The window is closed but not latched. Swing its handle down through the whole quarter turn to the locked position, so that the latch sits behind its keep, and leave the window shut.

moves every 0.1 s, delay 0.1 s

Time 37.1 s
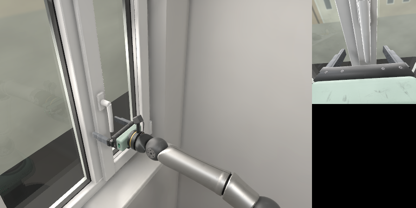C532 R453638435416500554554500584110e574653353

R518501488
R519501487
R520500489
R519500488
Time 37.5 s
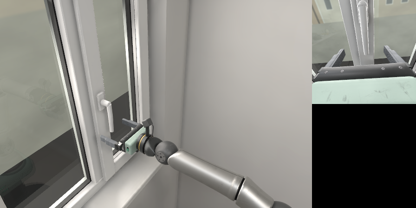C532 R461638431416500555555500584109e582652348

R520500487
R522500486
R525500484
R525499484
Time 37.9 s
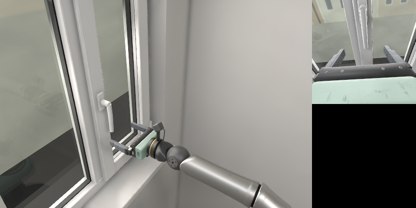C532 R470638425416500555555500584109e591651342

R521499485
R515500489
R507500495
hold
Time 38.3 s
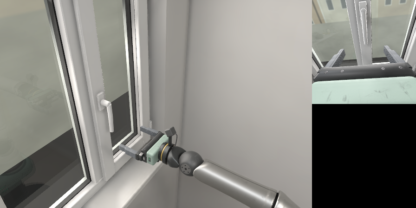C532 R478638419416500555555500584109e600652336

hold
R500500500
hold
hold
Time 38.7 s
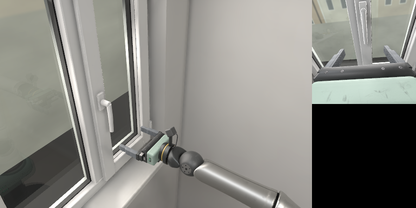C532 R478638419416500555555500584109e601652336

hold
hold
hold
hold
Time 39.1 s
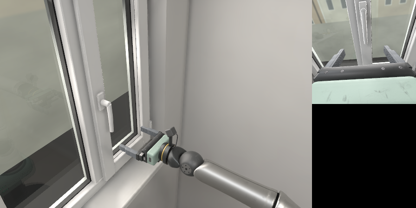C532 R478638419416500555555500584109e601652336

done
